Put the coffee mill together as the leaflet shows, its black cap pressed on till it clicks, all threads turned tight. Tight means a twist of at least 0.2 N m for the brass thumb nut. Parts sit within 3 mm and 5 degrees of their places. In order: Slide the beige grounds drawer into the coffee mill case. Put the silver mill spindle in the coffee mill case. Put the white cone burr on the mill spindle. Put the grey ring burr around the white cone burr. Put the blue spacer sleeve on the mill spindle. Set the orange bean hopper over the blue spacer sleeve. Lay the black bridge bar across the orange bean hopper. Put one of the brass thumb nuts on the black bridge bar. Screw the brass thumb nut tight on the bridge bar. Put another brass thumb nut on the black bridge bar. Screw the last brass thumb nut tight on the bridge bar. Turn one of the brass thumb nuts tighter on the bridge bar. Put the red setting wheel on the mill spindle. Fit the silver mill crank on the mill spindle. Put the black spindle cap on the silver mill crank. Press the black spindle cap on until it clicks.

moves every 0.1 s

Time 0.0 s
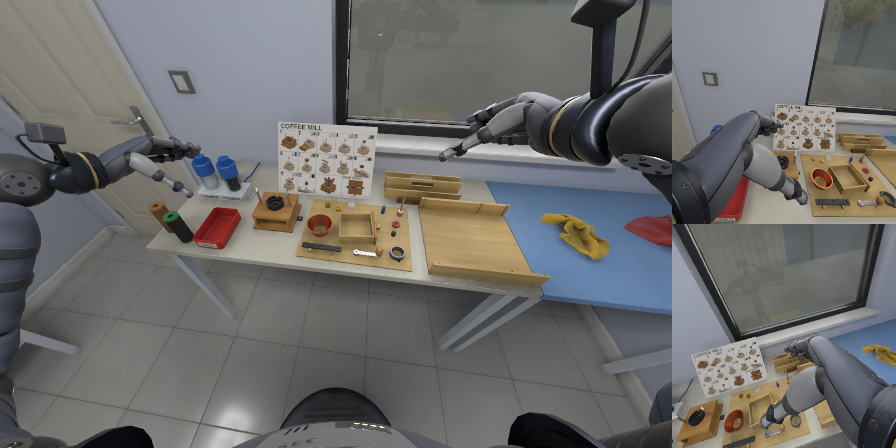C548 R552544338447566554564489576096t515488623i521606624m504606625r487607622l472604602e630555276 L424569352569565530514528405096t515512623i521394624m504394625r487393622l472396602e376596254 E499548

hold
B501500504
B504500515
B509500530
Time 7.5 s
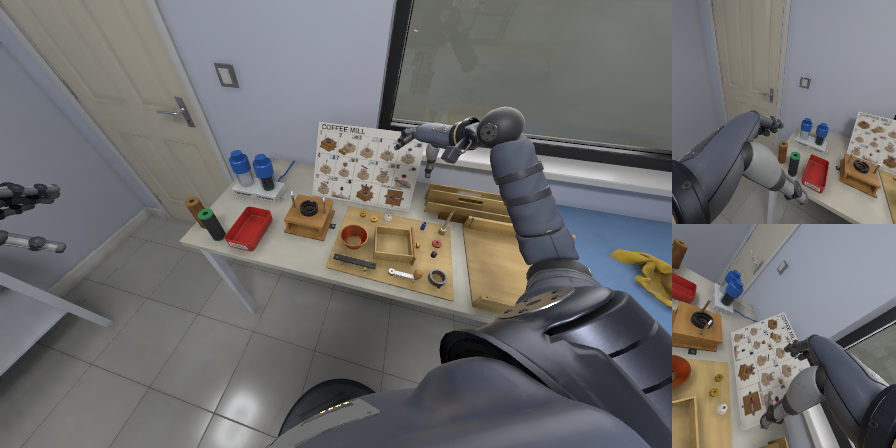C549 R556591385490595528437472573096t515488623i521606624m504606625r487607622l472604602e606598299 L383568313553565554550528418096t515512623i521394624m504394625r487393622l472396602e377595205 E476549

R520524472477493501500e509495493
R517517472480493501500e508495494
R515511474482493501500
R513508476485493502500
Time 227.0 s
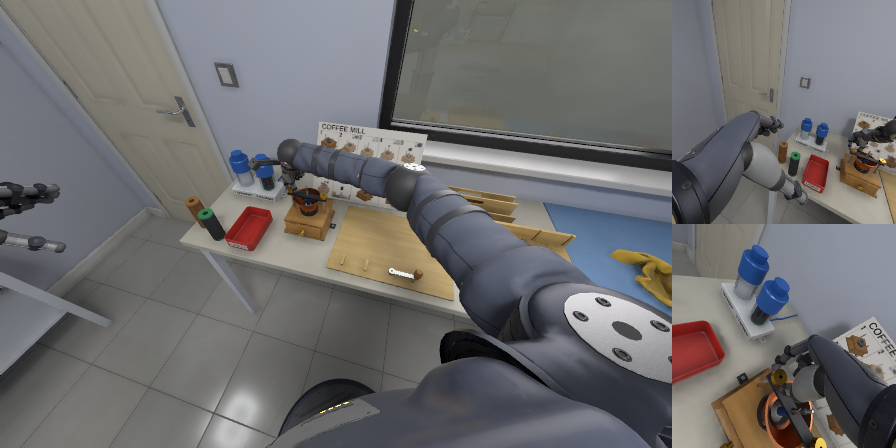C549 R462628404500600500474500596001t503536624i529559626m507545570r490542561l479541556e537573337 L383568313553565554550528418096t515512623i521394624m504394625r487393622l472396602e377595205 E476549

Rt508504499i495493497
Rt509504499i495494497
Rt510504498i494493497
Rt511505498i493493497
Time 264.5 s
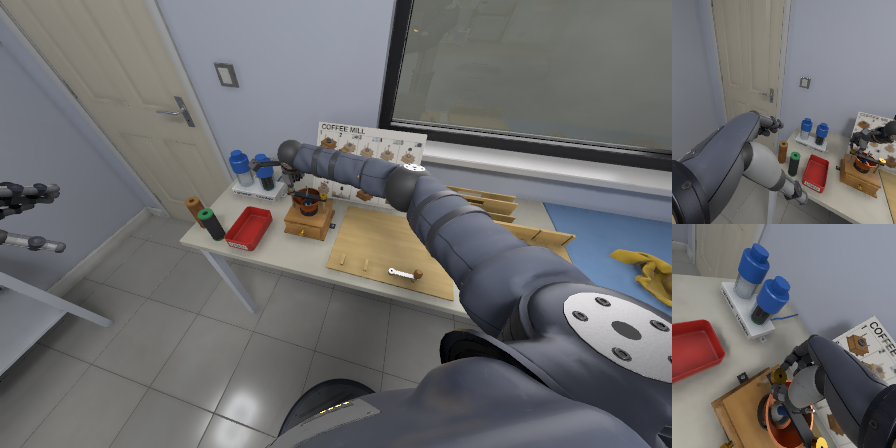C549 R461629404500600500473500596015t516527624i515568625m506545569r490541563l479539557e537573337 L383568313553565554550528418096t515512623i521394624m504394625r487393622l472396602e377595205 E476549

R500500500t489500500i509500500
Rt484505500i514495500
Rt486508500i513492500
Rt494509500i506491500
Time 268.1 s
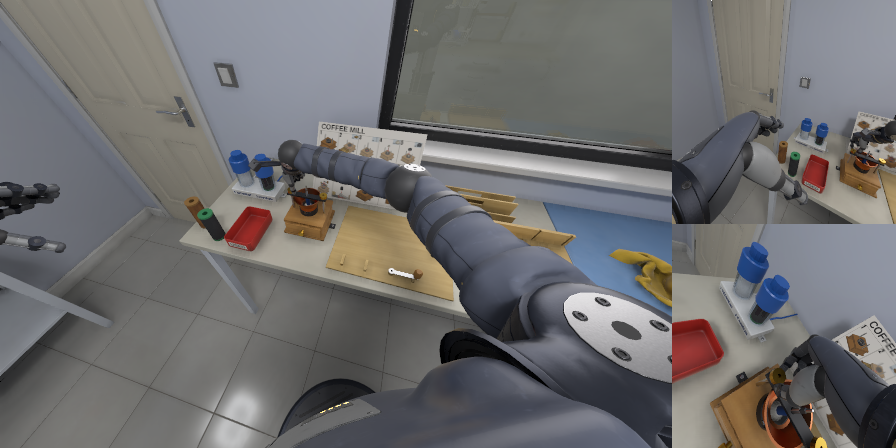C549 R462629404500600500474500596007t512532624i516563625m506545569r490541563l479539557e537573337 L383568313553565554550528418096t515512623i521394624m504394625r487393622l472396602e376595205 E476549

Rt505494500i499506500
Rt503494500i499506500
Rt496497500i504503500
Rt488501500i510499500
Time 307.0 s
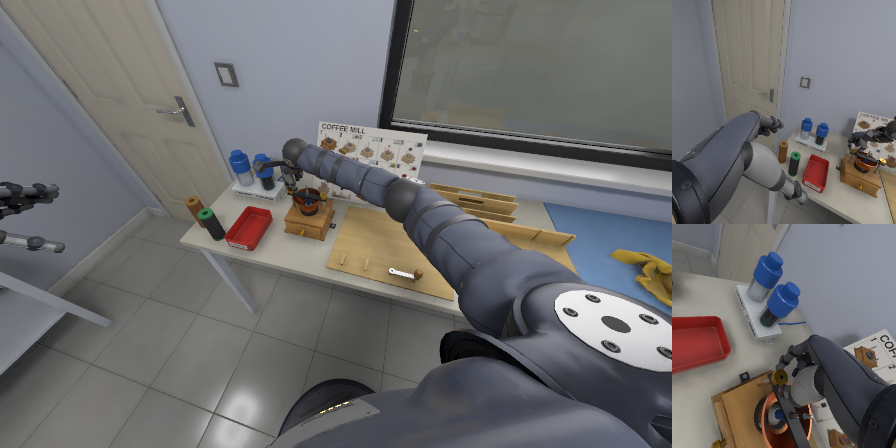C549 R461629404501600500460501592005t505533623i522563625m506544575r490541567l479539560e537580335 L383568313553565554550528418096t515512623i521394624m504394625r487393622l472396602e377595204 E476549

Rt514509497i494490497
hold
Rt509498501i496502500
Rt506495500i498505500
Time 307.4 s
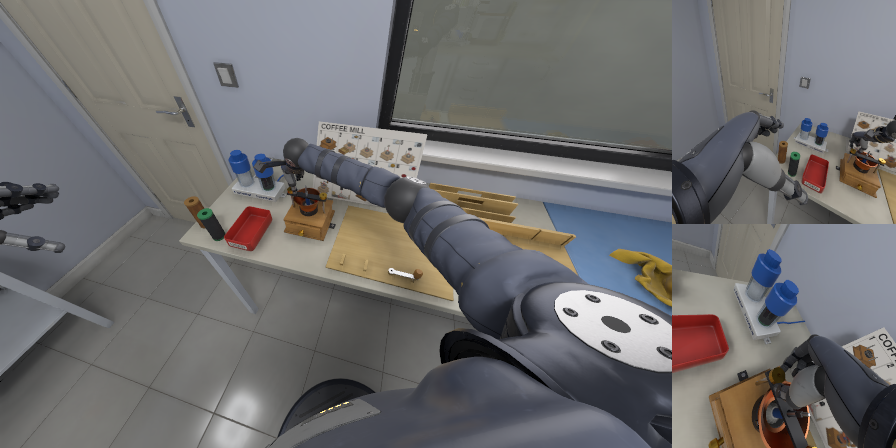C549 R462629404501600500461501592008t513531624i515564625m506544575r490541567l479539560e537580335 L383568313553565554550528418096t515512623i521394624m504394625r487393622l472396602e376595204 E476549

Rt504493500i498507500
Rt499495500i501506500
Rt492498500i508502500
Rt485504500i514497500
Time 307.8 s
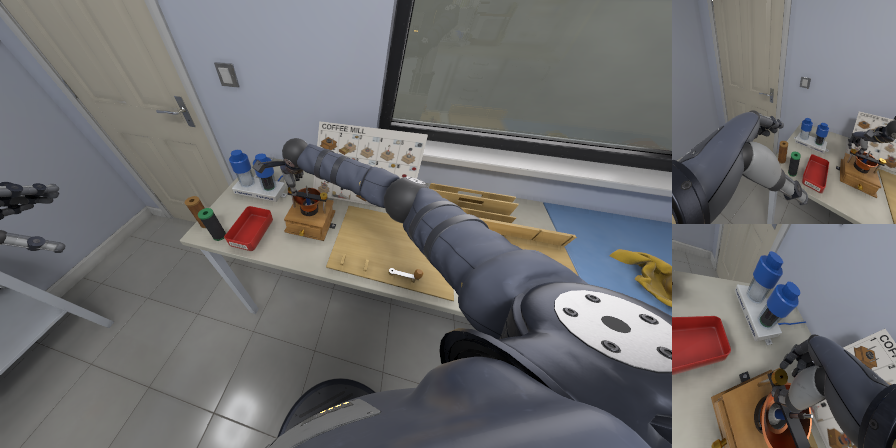C549 R462629404501600500461501592016t511525624i520570625m506544575r490541567l479539560e537580335 L383568313553565554550528418096t515512623i521394624m504394625r487393622l472396602e377595205 E476549

Rt484508500i515493500
Rt490509500i509492500
Rt499510500i501490499
Rt508512499i495488497
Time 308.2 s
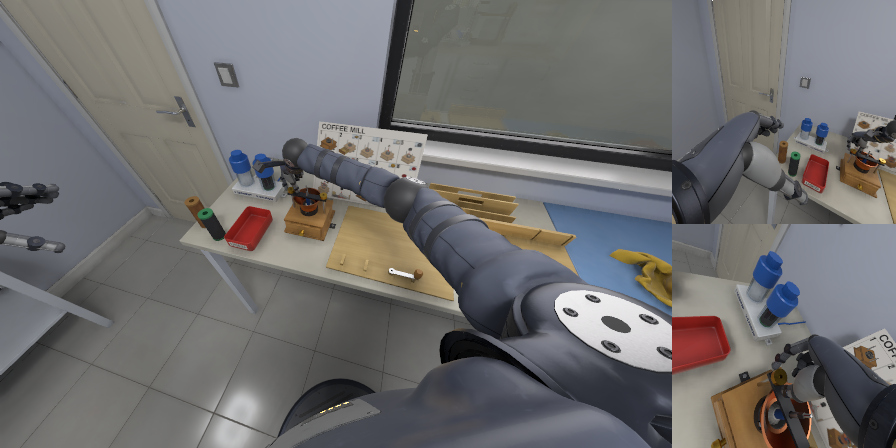C549 R461629404501600500461501592001t500536624i530560625m506544575r490541567l479539560e537579335 L383568313553565554550528418096t515512623i521394624m504394625r487393622l472396602e377595205 E476549

Rt510512499i493487497
Rt510506499i494491497
Rt510505499
Rt511505498i494492496
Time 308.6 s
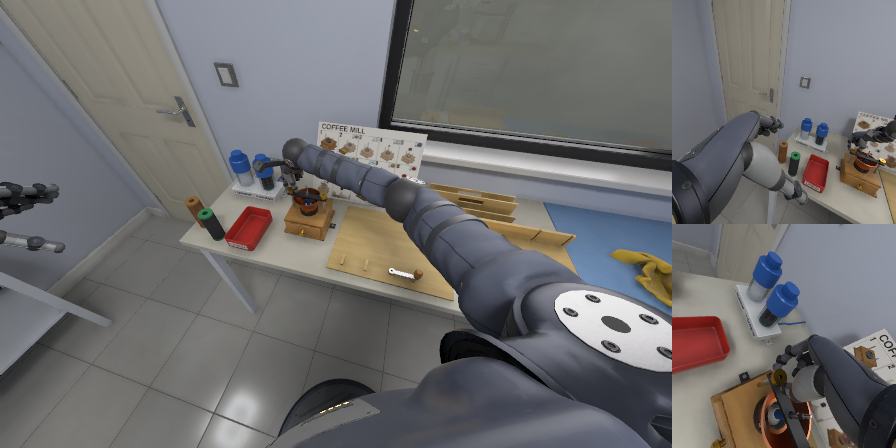C549 R461629404501600500461500592000t503537624i528560625m506544575r490541567l479539560e537579335 L383568313553565554550528418096t515512623i521394624m504394625r487393622l472396602e377595204 E476549

Rt512506498i494492496
Rt513506498i493492496
Rt513507498i493491497
Rt514507498i494491497
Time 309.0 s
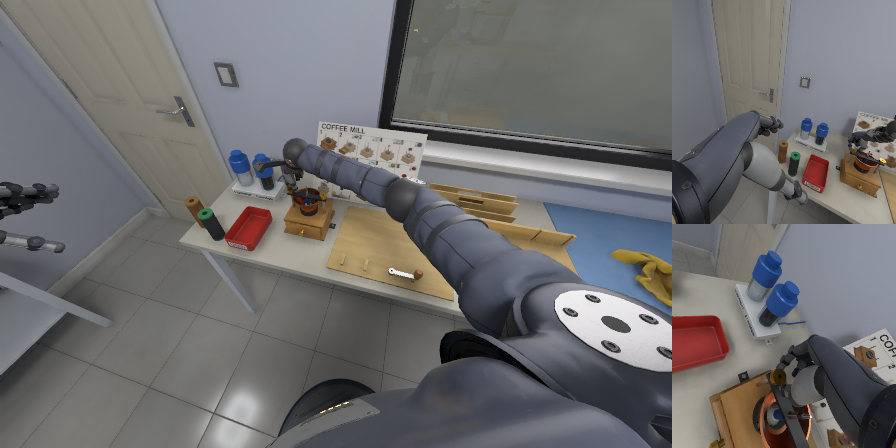C549 R462629404501600500461501592002t505536623i520563625m506544575r490541567l479539560e537580335 L383568313553565554550528418096t515512623i521394624m504394625r487393622l472396602e377595204 E476549

Rt514507498i495490497
hold
Rt507492502i497506501
Rt507488502i499509501
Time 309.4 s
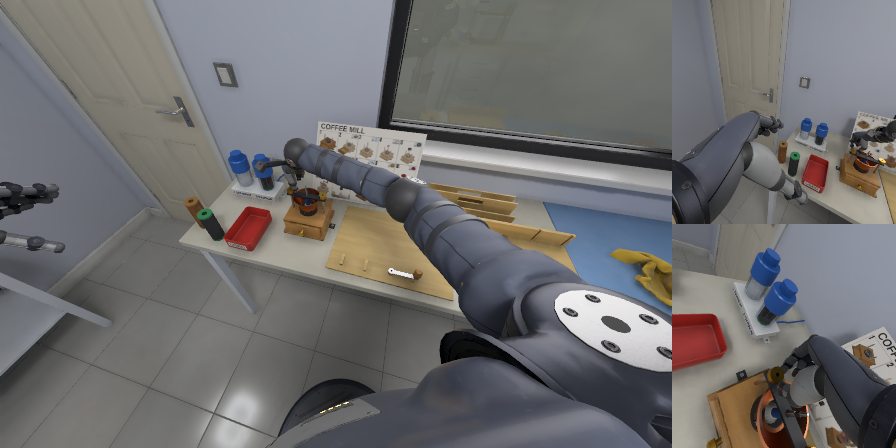C549 R462629404501600500461501592004t510535623i515563625m506544575r490541567l479539560e537579335 L383568313553565554550528418096t515512623i521394624m504394625r487393622l472396602e376595204 E476549

Rt506488502
R496500497t499494500i505505500
R500500500t488501500i512499500
Rt483506500i515494500
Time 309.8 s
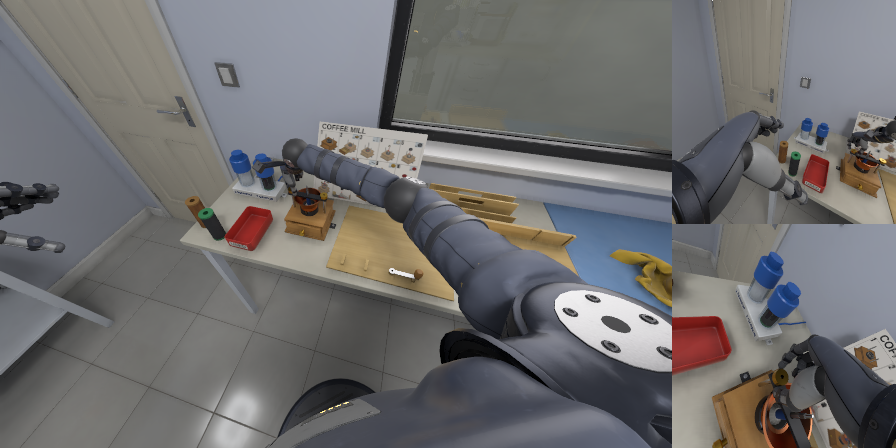C549 R462629404501600500461501592015t508526624i523569626m506544575r490541567l479539560e537580335 L383568313553565554550528418096t515512623i521394624m504394625r487393622l472396602e377595205 E476549

Rt487509500i512492500
Rt496510499i505491499
Rt505512499i497489498
Rt510513499i493488497
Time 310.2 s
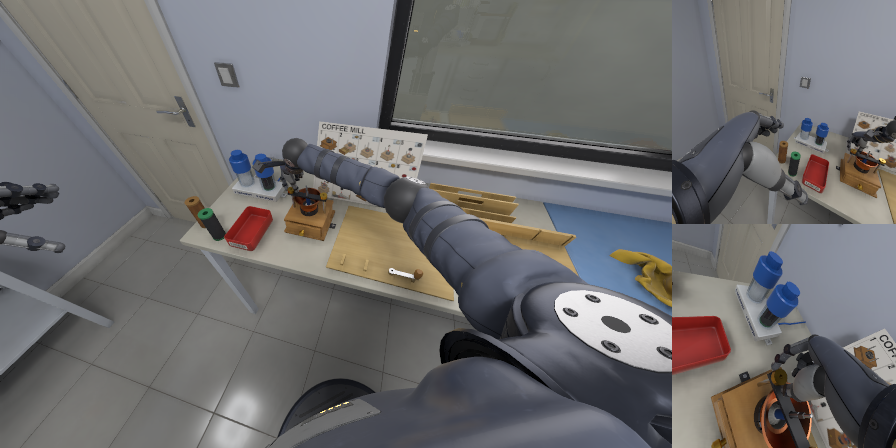C549 R462629404501600500461501592000t501537624i530559625m506544575r490541567l479539560e537580335 L383568313553565554550528418096t515512623i521394624m504394625r487393622l472396602e377595205 E476549

Rt510507500
Rt510506499i494492497
Rt511506499i494492497
Rt511506498i493492496
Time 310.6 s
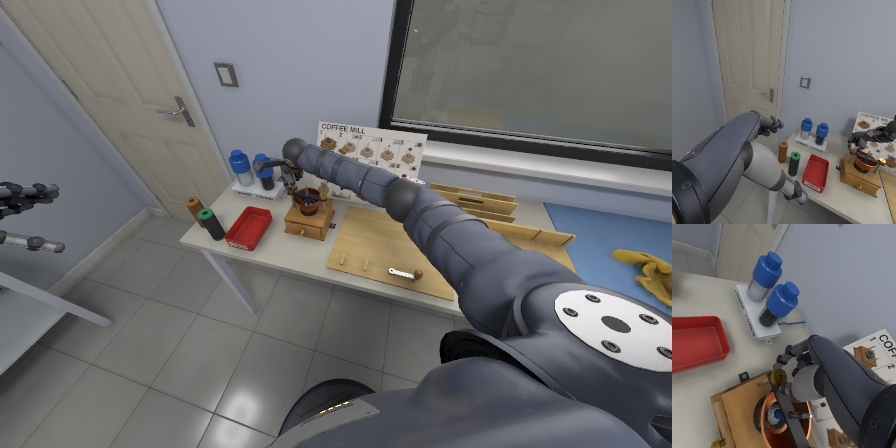C549 R462629404501600500461500592001t504536624i527561626m506544575r490541567l479539560e537580335 L383568313553565554550528418096t515512623i521394624m504394625r487393622l472396602e377595205 E476549

Rt511506497i493491496
Rt513507497i494491496
Rt514507497i494491496
Ri495490497
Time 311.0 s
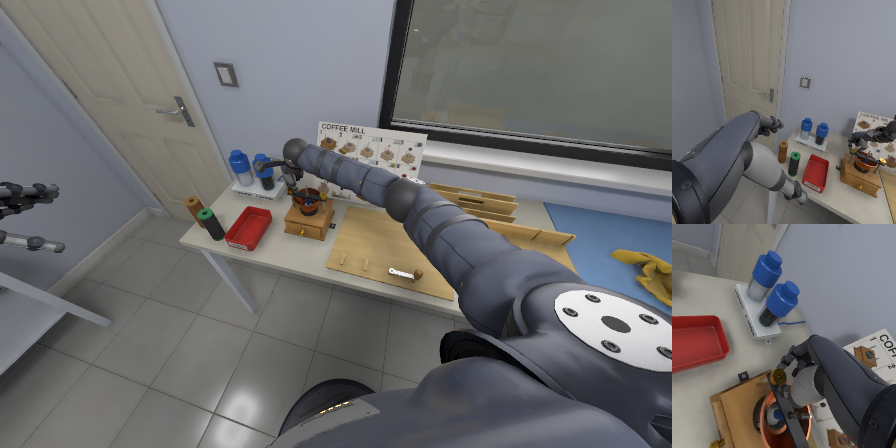C549 R462629404501600500461501592003t506535623i521563625m506544575r490541567l479539560e537580335 L383568313553565554550528418096t515512623i521394624m504394625r487393622l472396602e377595204 E476549

Rt513508498
Rt509495501i497503500
Rt507491501i498507500
Rt506490501i498509500
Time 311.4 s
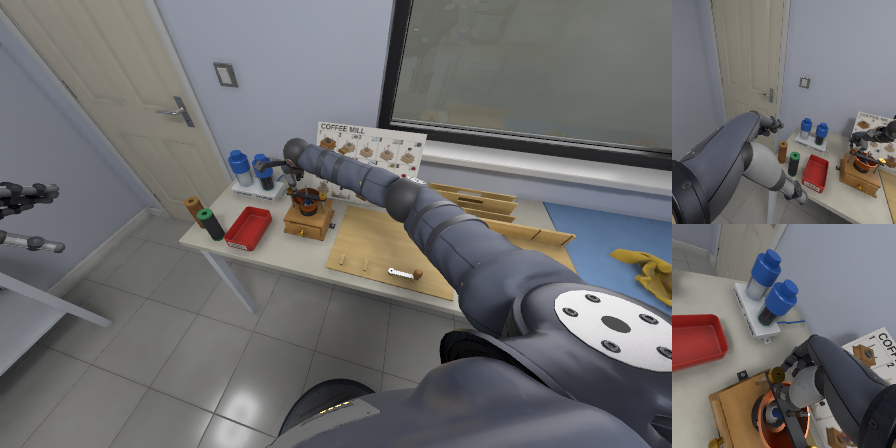C549 R462629404501600500461501592011t515529624i515566625m506544575r490541567l479539560e537580335 L383568313553565554550528418096t515512623i521394624m504394625r487393622l472396602e376595205 E476549

Rt500494501i502506501
Rt490499500i509501500
Rt484504500i515496500
Rt485508500i515492500
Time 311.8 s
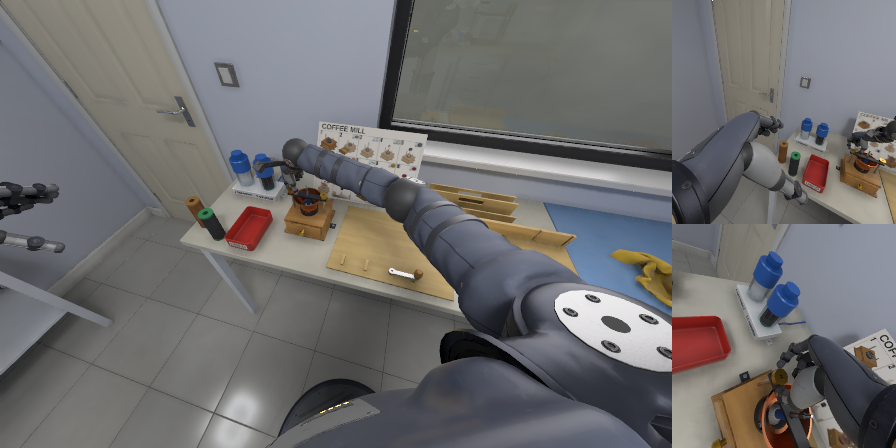C549 R462629404501600500461501592015t507526624i524569625m506544575r490541567l479539560e537580335 L383568313553565554550528418096t515512623i521394624m504394625r487393622l472396602e377595205 E476549

Rt492509500i508492500
Rt501511500i499490499
Rt509513499i494488497
Rt510512499i493488497
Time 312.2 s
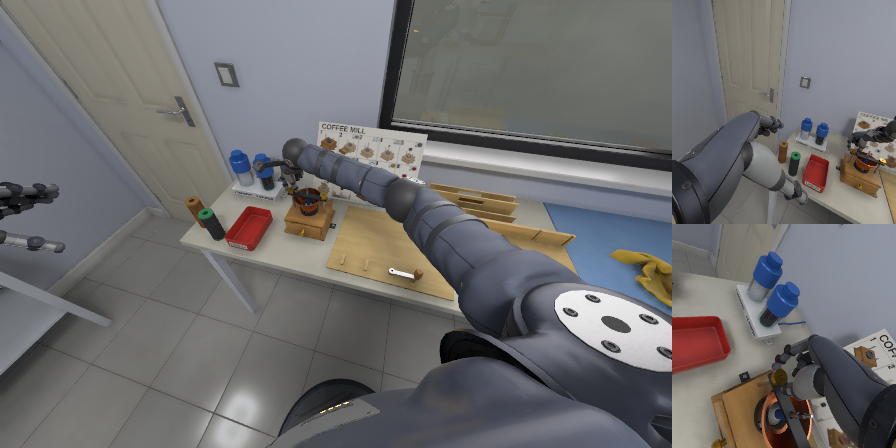C549 R462629404501600500461501592000t501537624i530559625m506544575r490541567l479539560e537580335 L383568313553565554550528418096t515512623i521394624m504394625r487393622l472396602e377595205 E476549

Rt510506499i494491497
Rt510505499i494492497
Rt511505498i493492496
Rt512506498
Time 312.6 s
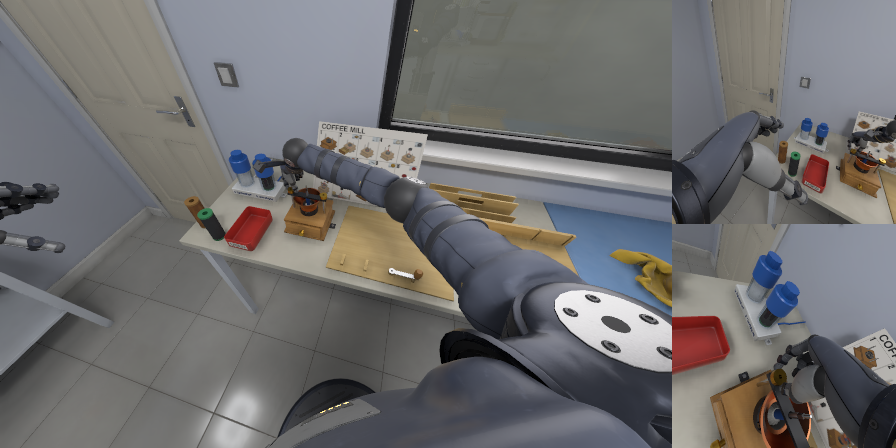C549 R462629404501600500461501592001t504536624i526561625m506544575r490541567l479539560e537579335 L383568313553565554550528418096t515512623i521394624m504394625r487393622l472396602e377595204 E476549

Rt512506497i493491496
Rt513507498i494491497
Rt514507498i494491497
Ri496490497
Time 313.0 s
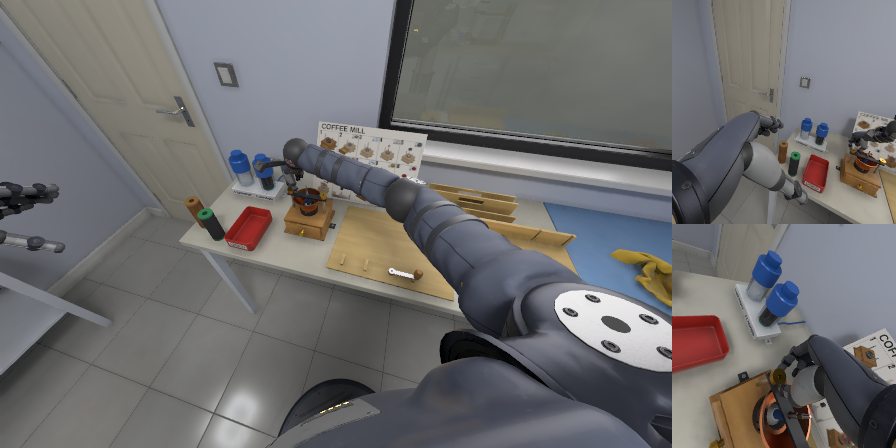C549 R462629404501600500461501592003t508535623i518563625m506544575r490541567l479539560e537580335 L383568313553565554550528418096t515512623i521394624m504394625r487393622l472396602e377595204 E476549

Rt513508498
Rt507503499i499495499
Rt506494500i499504500
Rt506489501i498509501
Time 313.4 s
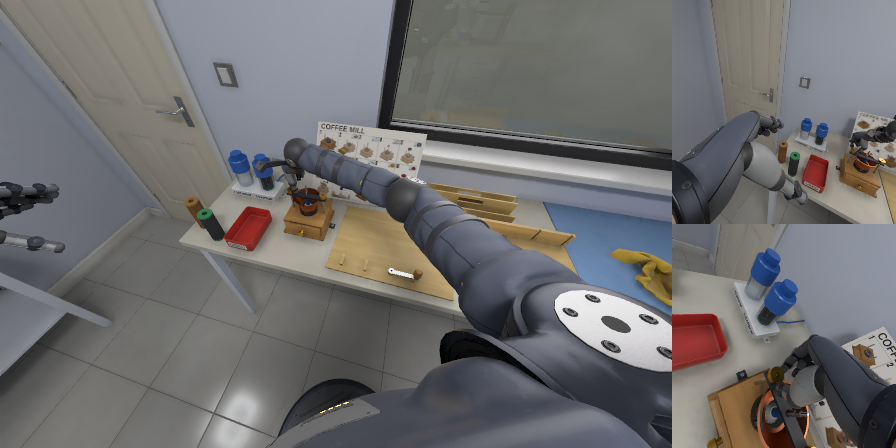C549 R462629404501600500461501592006t511533623i515563625m506544575r490541567l479539560e537580335 L383568313553565554550528418096t515512623i521394624m504394625r487393622l472396602e376595204 E476549

hold
Rt503495501i499506501
Ri501502500
Rt498499500
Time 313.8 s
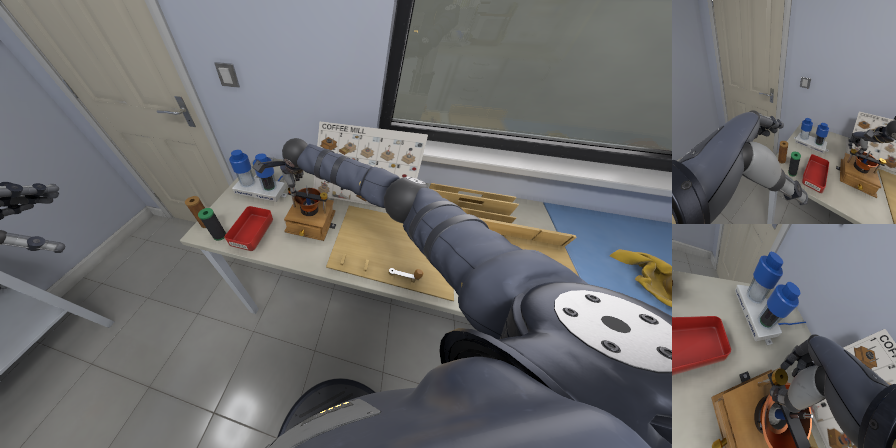C549 R462629404501600500461501592017t516525624i515570626m506544575r490541567l479539560e537580335 L383568313553565554550528418096t515512623i521394624m504394625r487393622l472396602e377595205 E476549

Rt500501500i499500500
Rt499499500i499500500
Rm500500499r500499499
Ri501499500
Rt500497500i501502500
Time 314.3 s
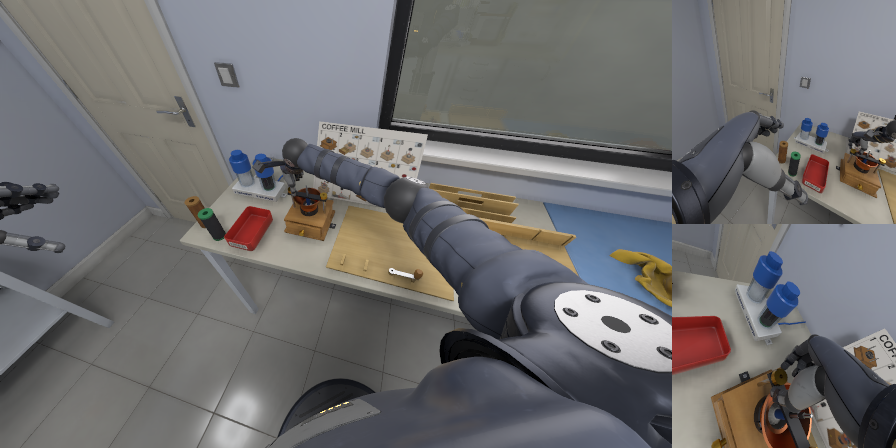C549 R462629404501600500461501592018t515524624i515570626m506544574r490540566l479539560e537580335 L383568313553565554550528418096t515512623i521394624m504394625r487393622l472396602e377595205 E476549

Ri500502500
R500501500t500498500
hold
R500501499
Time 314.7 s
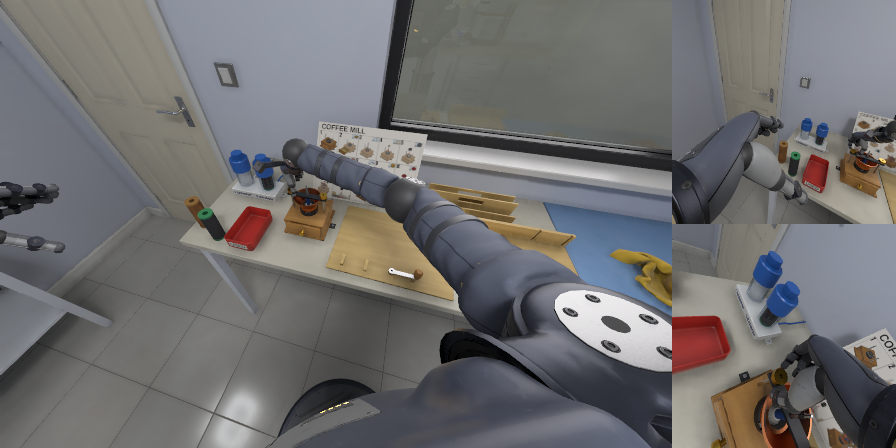C549 R461629404501600500461501592021t515522624i515572626m506544574r490540566l479539560e537580335 L383568313553565554550528418096t515512623i521394624m504394625r487393622l472396602e377595205 E476549

hold
R501501500
hold
R500501500
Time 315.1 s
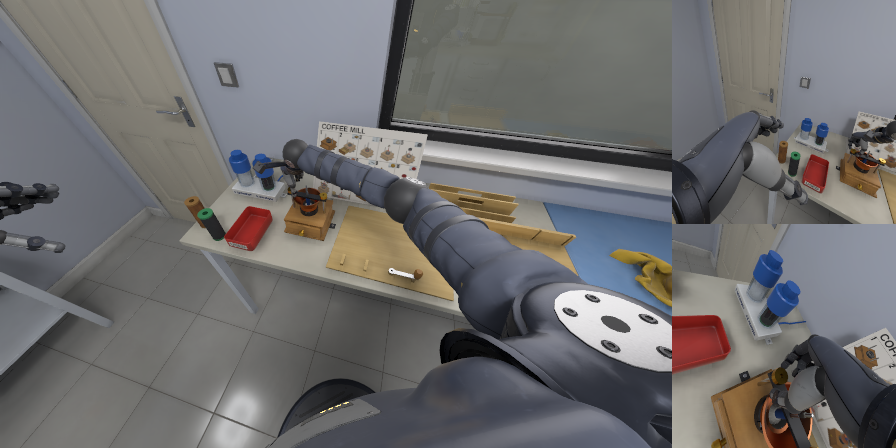C549 R462630404501600500461501592021t515522624i515572626m506544574r490540566l479539560e537580335 L383568313553565554550528418096t515512623i521394624m504394625r487393622l472396602e377595205 E476549

hold
R500501500
hold
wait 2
R500501500
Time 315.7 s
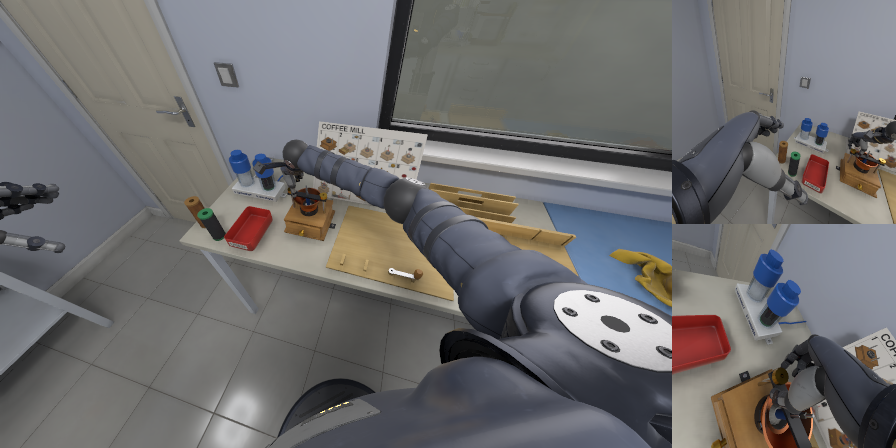C549 R462630404501600500461501592021t515522624i515572626m506544574r490540566l479539560e537580335 L383568313553565554550528418096t515512623i521394624m504394625r487393622l472396602e377595205 E476549

hold
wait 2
R500499499
R500498499
R501498500
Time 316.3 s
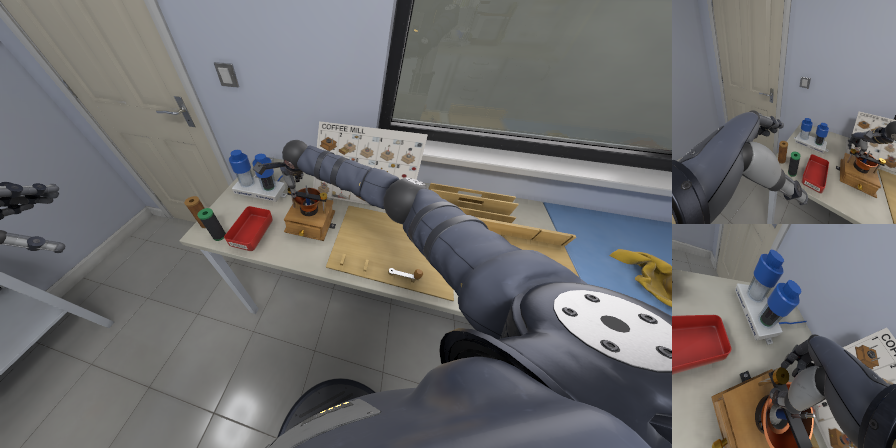C549 R461630404501600500461501592021t515522624i515572626m506544574r490540566l479539560e537580335 L383568313553565554550528418096t515512623i521394624m504394625r487393622l472396602e377595205 E476549

R500498500
R500498500
R500498500
hold
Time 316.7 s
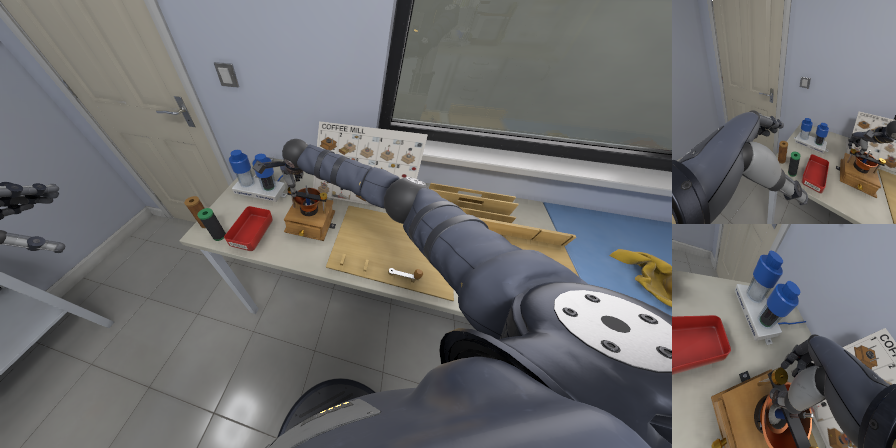C549 R462629404501600500461501592021t515522624i515572626m506544574r490540566l479539560e537580335 L383568313553565554550528418096t515512623i521394624m504394625r487393622l472396602e377595205 E476549

R500499500
hold
hold
Rt500504500i500495500
Rt500505500i500494500
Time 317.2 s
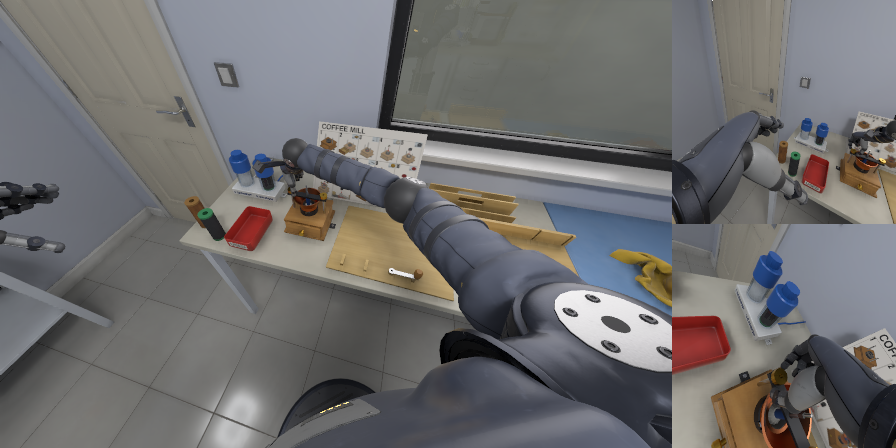C549 R462629404501600500461501592018t515523624i515570626m506544574r490540566l479539560e537580335 L383568313553565554550528418096t515512623i521394624m504394625r487393622l472396602e377595205 E476549

Rt500505500i500494500
Rt500504500i500494500
Rt500504500i501493500
Rt500504500i500499499
Rt499500500i501495499
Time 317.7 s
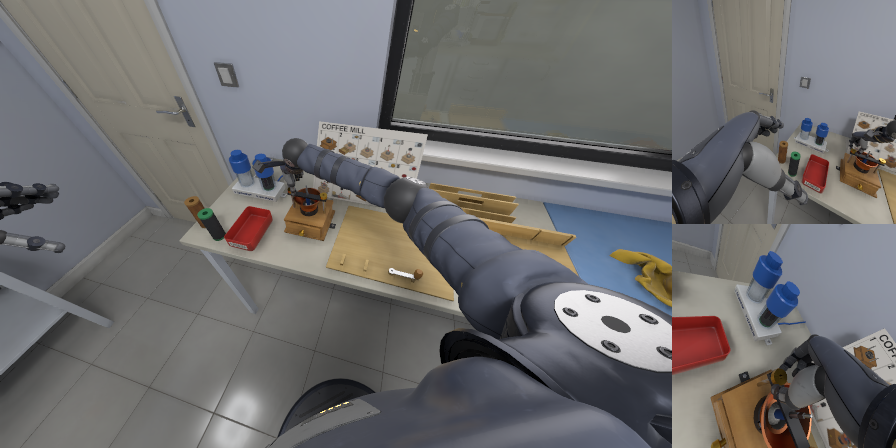C549 R462629404501600500461501592011t515528625i515566626m506544574r490540566l479539560e537580335 L383568313553565554550528418096t515512623i521394624m504394625r487393622l472396602e377595205 E476549

Rt500505499i501491498m500500499r500500499l500500499
Rt501509497i502486496m500500497r500500497l500500497
Rt501512496i502483495
Rm500500497r500500497
Rm500500497r500500497l501500497
R500499499t501511497m500500497
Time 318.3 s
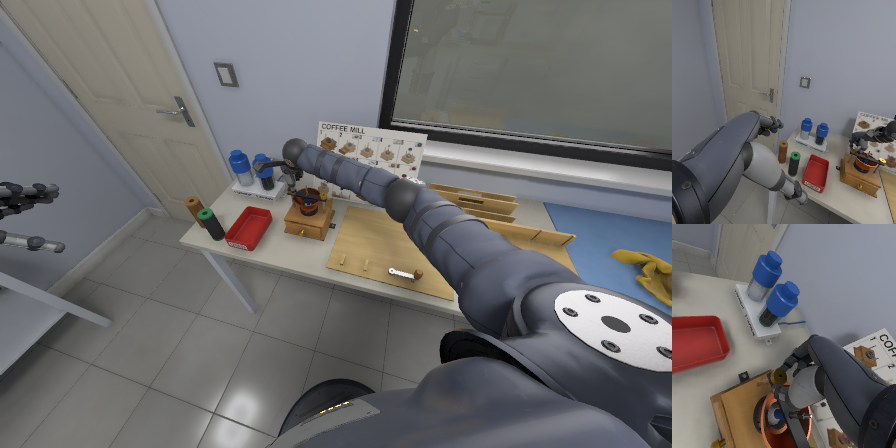C549 R462629404501600500461501592009t515529624i515563626m506544570r491540562l479539557e537580335 L383568313553565554550528418096t515512623i521394624m504394625r487393622l472396602e377595204 E476549

Rm500500497r500500497
Rm500500497r500500497l500500498
hold
Rm500500497r499501498l500500498
hold
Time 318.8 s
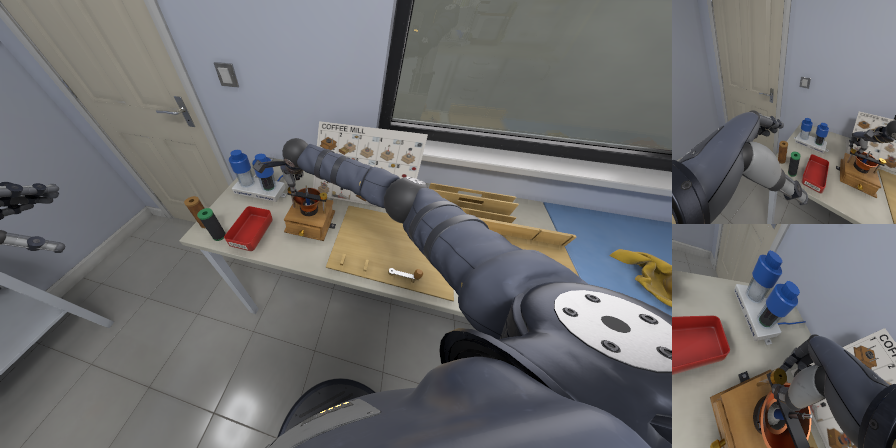C549 R462629404501600500461501592009t515529624i515563626m507544566r490540558l479539553e537580335 L383568313553565554550528418096t515512623i521394624m504394625r487393622l472396602e377595204 E476549

Rm500500497r499501498l500501498
hold
R500499499500501500500
R500499499500506500500m500501499r500502499l500501499
R500499500500512500500
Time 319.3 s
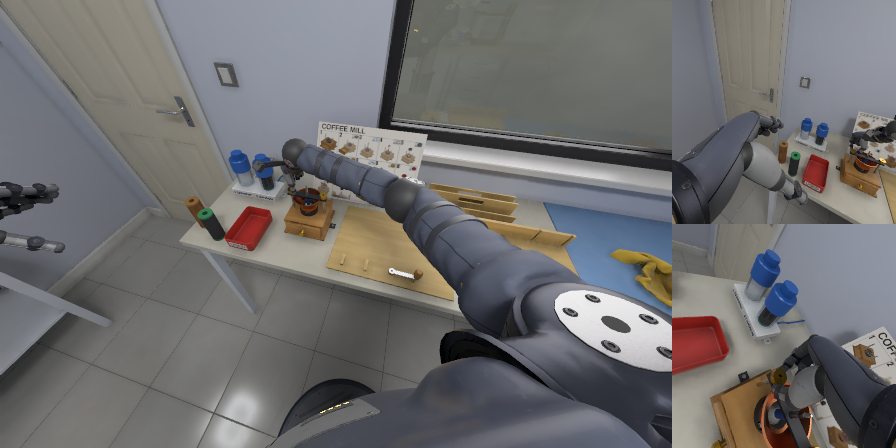C549 R462629404501600500464501593009t515529624i515563626m507544563r490541556l478541551e537580335 L383568313553565554550528418096t515512623i521394624m504394625r487393622l472396602e377595204 E476549

R500499500500515500500
R499499500501515500500t502510498i502488497r500501500l500501500
R500499500501515500500t503509498i502490497
R500499499500516500500t505511498i502490497
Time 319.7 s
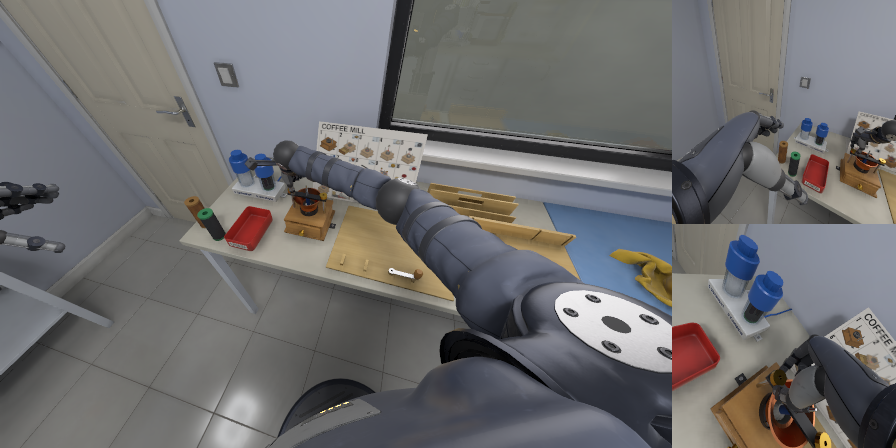C549 R462629404501600500486500599010t513528624i516562626m507545563r490543556l478542551e532580334 L383568313553565554550528418096t515512623i521394624m504394625r487393622l472396602e377595205 E476549

R499500499500516500500t505513497i501489496
R499500500500515500500i501488496
R499499500500514500500t507512497
R499499500500509500500
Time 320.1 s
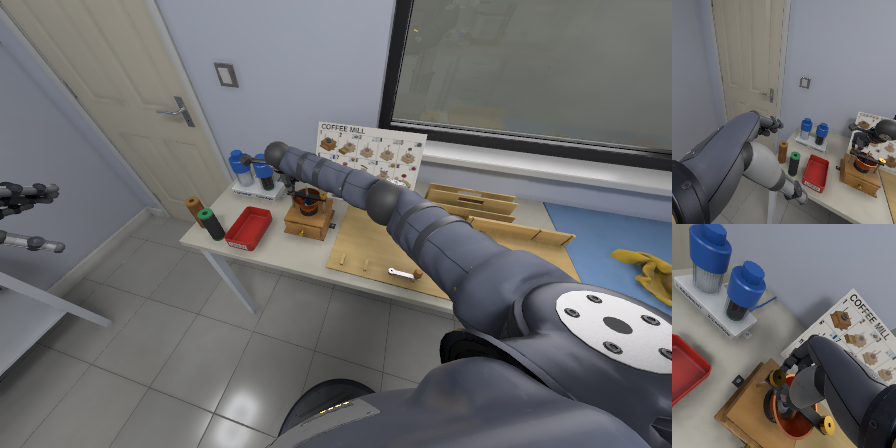C549 R462629404500600500509500600009t511529624i515561625m507545563r490543556l478542551e526579333 L383568313553565554550528418096t515512623i521394624m504394625r487393622l472396602e376595205 E476549

Rt509513497
R500500500500498500500
hold
hold
